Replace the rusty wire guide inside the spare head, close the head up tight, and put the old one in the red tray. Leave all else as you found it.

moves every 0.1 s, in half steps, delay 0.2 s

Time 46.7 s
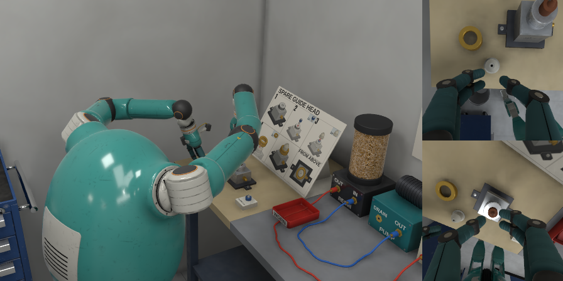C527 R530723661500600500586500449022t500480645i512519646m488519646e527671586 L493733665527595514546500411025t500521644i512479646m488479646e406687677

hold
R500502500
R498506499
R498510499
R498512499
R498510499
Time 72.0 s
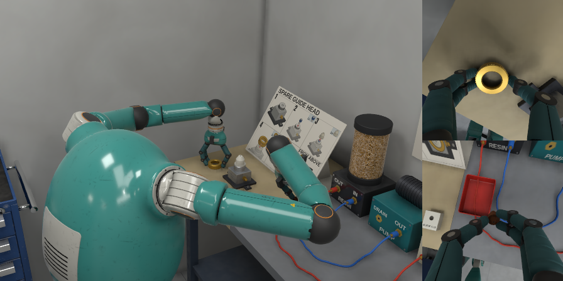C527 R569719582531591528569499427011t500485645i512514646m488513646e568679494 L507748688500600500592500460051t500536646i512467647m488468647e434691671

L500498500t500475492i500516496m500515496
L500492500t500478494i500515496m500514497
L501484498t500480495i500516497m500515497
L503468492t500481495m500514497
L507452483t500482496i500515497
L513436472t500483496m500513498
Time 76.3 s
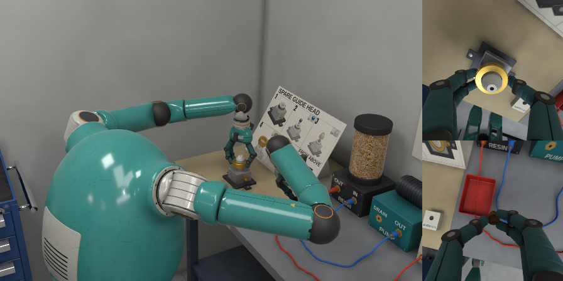C527 R569719582531591528569499427011t500485645i512514646m488513646e568679494 L530731660500600500577500436047t500532645i512467647m488468647e456683660

L500500500500606500500e498486503
L502500501500608500500
L502502501500608500500
L500502500500606500500
L503502500501608498500
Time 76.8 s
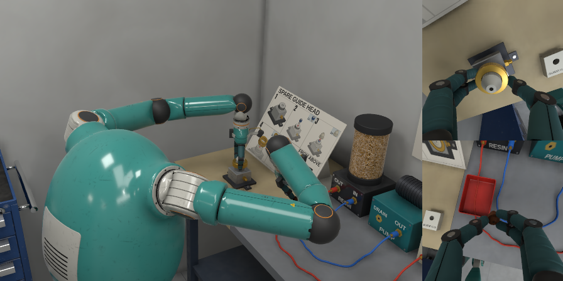C527 R569719582531591528569499427011t500485645i512514646m488513646e568679494 L530731661500600500500500400047t500533645i512468647m488468647e456680661

L503502500500610500500
L501500498500608500500e500488503
L501500498502608501500
L503500500502608501500
L501502498500608500500
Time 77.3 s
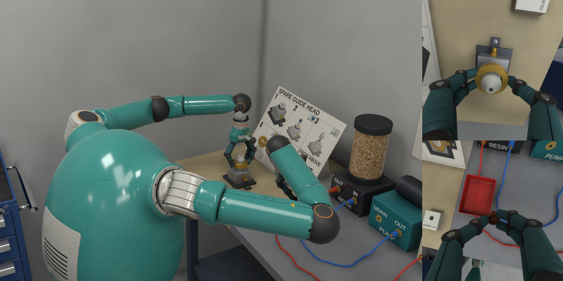C527 R569719582531591528569499427011t500485645i512514646m488513646e568679494 L529731661500600500415500447047t500533645i512468646m488468647e455678662

L501502498500608500500
L501502498500608500500
L501502498500608503500e503490500
L501500498502608501500
L501500498500608500500
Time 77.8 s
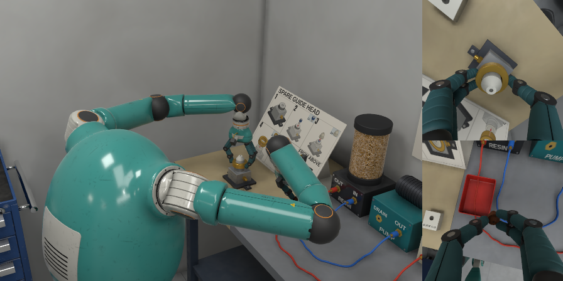C527 R569719582531591528569499427011t500485645i512514646m488513646e568679494 L530731661501600500416500554047t500533645i512468646m488469647e455677662

L501502498500608500500
L501502498502608501500
L501500498502606501500
L501502498502608501500e503490500
L501502498502608501500
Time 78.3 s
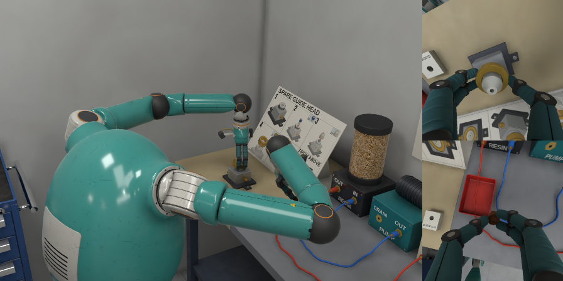C527 R569719582531591528569499427011t500485645i512514646m488513646e568679494 L530731661501600500502500600047t500533645i512468646m488469647e455676662

L501500498502608501500
L501500498502604501500
L500502500502598501500t500488498i500509499m500509498
L500502500501580498500t500496500i500503500m500503500
L500502500501558498500t500501500i500499500m500499500
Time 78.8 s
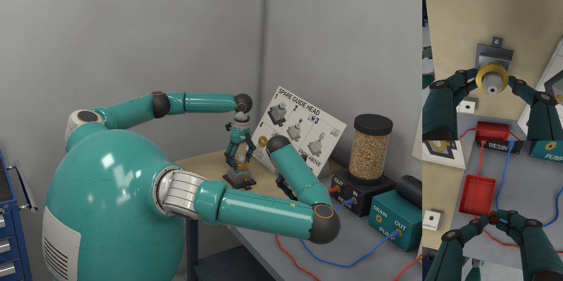C527 R569719582531591528569499427011t500485645i512514646m488513646e568679494 L530731661500600500581500559047t500533645i512468646m488469646e456674662

L500502500500532500500t500502500i500498500m500498500
L502502501500508500500t500503500i500497500m500497500
L502500501500490500500t500503500i500497500m500496500
L500498500500478500500i500497500m500497500e500492500
L500498500500456500500i500498500m500497500
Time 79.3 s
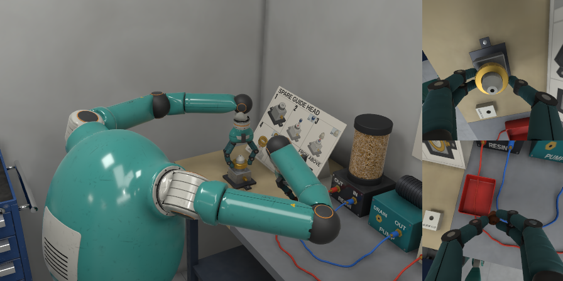C527 R569719582531591528569499427011t500485645i512514646m488513646e568679494 L530732661500600500598500519053t500536645i512465647m488466647e455675662

L500498500500432500500t500501500
L500500500500412500500
L500500500498400499500t500501500
L500500500498394499500
L500500500500394500500e499498502
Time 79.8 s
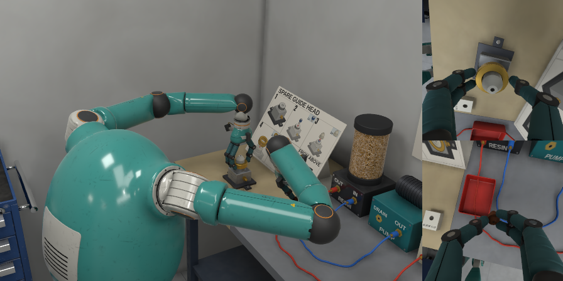C527 R569719582531591528569499427011t500485645i512514646m488513646e568679494 L530731661500600500571500571058t500538645i512463647m488463647e456674662

L498500499500394500500
L500500500500394500500
L500498500500394500500
L498500499498392499500
L500502500498394499500
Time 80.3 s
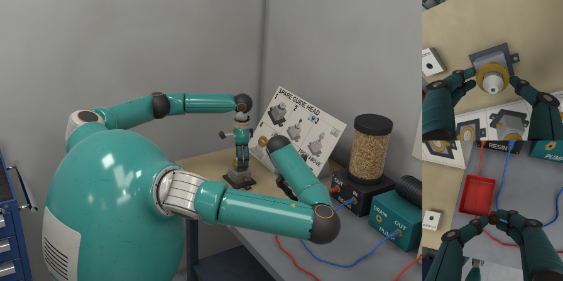C527 R569719582531591528569499427011t500485645i512514646m488513646e568679494 L530731661500600500477500597058t500538645i512463647m488463647e455675662

L499500502500394500500e500500500
L500500500500394500500
L500500500498394499500
L500502500498392499500
L500500500500394500500e498502499
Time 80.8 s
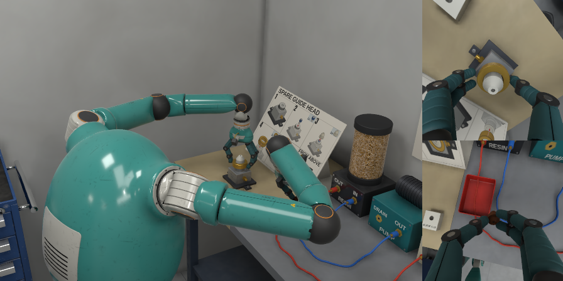C527 R569719582531591528569499427011t500485645i512514646m488513646e568679494 L530731661500600501409500542058t500538645i512463647m488463647e455676662

L500500500500392500500
L500498500500392500500
L498500499498394499500
L500500500500396497500
L499500502500402500500e498502499
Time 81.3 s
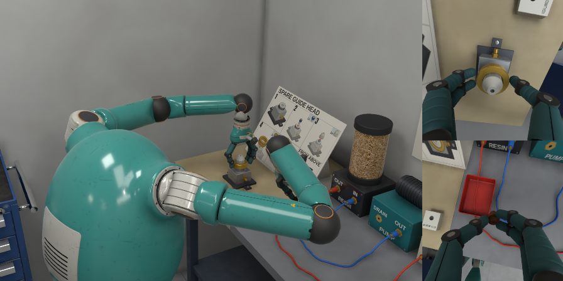C527 R569719582531591528568499427011t500485645i512514646m488513646e568679494 L530731661500600500423500437058t500539645i512463647m488463647e456678662

L500500500500414500500t500496500i500504500m500504500
L500500500500434500500t500495500i500505500m500505500
L498502499500454500500t500495500i500505500m500505500
L500500500500476500500t500499500i500501500m500501500
L500500500500492500500t500494499i500504499m500505499
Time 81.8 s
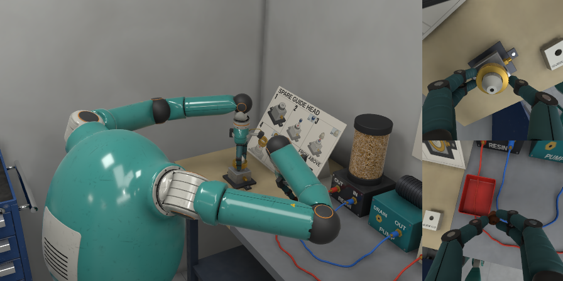C527 R569719582531591528569499427011t500485645i512514646m488513646e568679494 L530731661500600500486500401053t500536645i512465647m488465647e456680661

Lt500486497i500510498m500510498
Lt500481495i500514497m500515497
L500500500500504500500t500484496i500512498m500513498
L500500500500522500500i500513498
L500500500500544500500t500486497i500511498m500511498
L500500500500566500500t500487497i500510498m500510498
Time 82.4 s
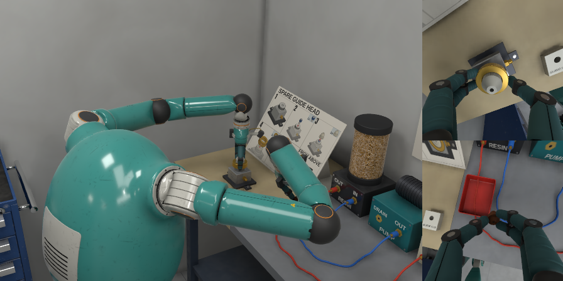C527 R569719582531591528569499427011t500485645i512514646m488513646e568679494 L530731661500600500496500400047t500533645i512468646m488468646e456680661

L500500500500584500500t500488498i500509499m500509499
L502500501500594500500t500489498e499488502
L502500501500598500500i500508499m500508499
L500500500502600501500t500490498
L500500500502602501500i500507499m500507499
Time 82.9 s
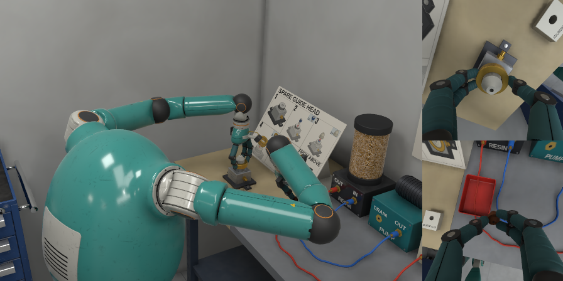C527 R569719582531591528569499427011t500485645i512514646m488513646e568679494 L530731661500600500436500423047t500533645i512469647m488468647e455679662

L501500498500602500500t500491498i500506499m500506499
L501500498500600500500
L501500498502600501500e502490501
L501500498502600501500
L503500500499600502500
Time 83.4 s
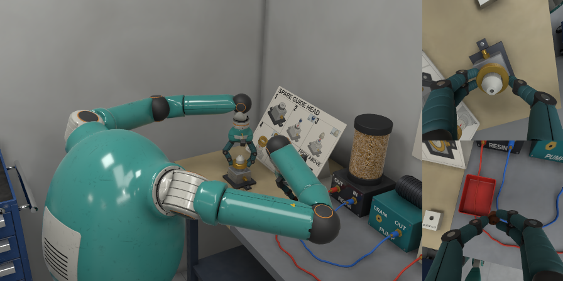C527 R569719582531591528569499427011t500485645i512514646m488513646e568679494 L530731661501600500400501508048t500534645i512469647m488468647e455678662

L503500500499602502500
L501500498502600501500
L501500498503600500500
L501500498500600500500t500489498m500506499e499490502
L501500498500600500500
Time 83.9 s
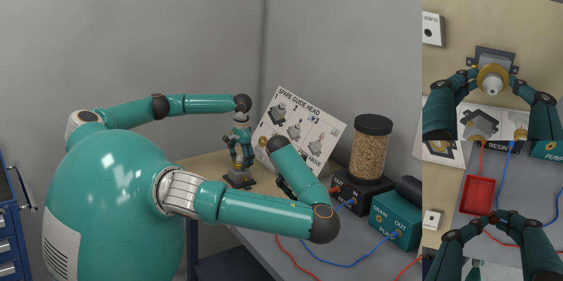C527 R569719582531591528569499427011t500485645i512514646m488513646e568679494 L530731661500600500449500586048t500534645i512469647m488468647e455676662

L501500498502600501500
L501500498502600501500
L501500498502602501500
L501500498500602500500
L501500498500598500500e500492500
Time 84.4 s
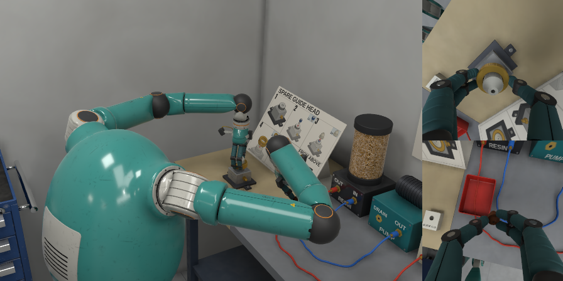C527 R569719582531591528569499427011t500485645i512514646m488513646e568679494 L530731661500600500540500592048t500534645i512469647m488468647e455675662

L501500498501590498500t500492499i500505499m500505499
L501500498501574498500t500497500i500502500m500502500
L501500498500556500500t500501500i500499500m500499500
L501500498502530501500t500502500i500498500m500498500
L501500498500506500500t500503500i500497500m500497500
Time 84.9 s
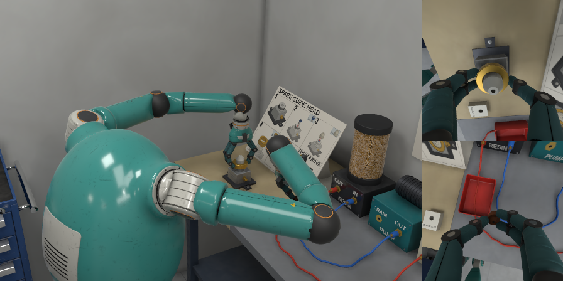C527 R569719582531591528568499427011t500485645i512514646m488513646e568679494 L530732661500600500596500529048t500534646i512468647m488468647e455674662

L500502500500490500500t500504500i500497500m500496500
L499502502500476500500t500503500i500497500
L500500500500454500500i500497500
L500498500501432498500i500498500
L500500500500414500500m500499500e499498502
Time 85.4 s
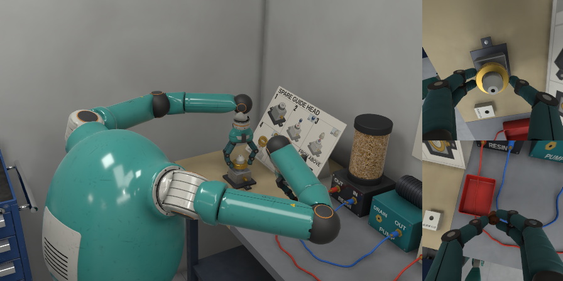C527 R569719582531591528568499427011t500485645i512514646m488513646e568679494 L530732661500600500597500525057t500538646i512464647m488464647e455674662

L499500502498402499500
L499500502500394500500
L500500500500392500500
L500500500498394499500
L500500500498394499500e500500500
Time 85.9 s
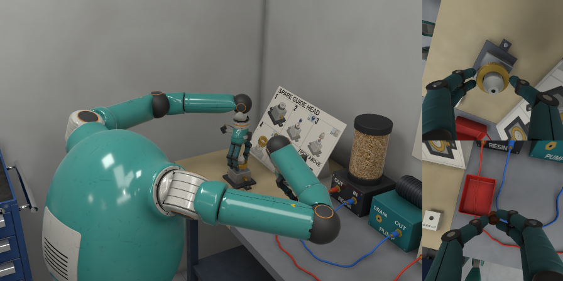C527 R569719582531591528569499427011t500485645i512514646m488513646e568679494 L530731661500600500547500588058t500539646i512463647m488463647e455675662

L500500500500392500500
L500500500500394500500
L500502500498394499500
L500500500498394499500
L500500500498394499500e501500498
